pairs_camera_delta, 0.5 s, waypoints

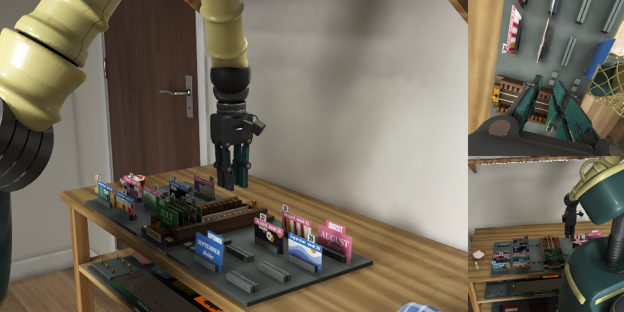R -3 51 1436, 1 97 24, -83 15 -54, 24. Camera 541, -2 -97 -24

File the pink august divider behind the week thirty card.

position x=+178 y=+40 z=-66 rotation rx=-0.3 ry=+0.1 rz=-0.2
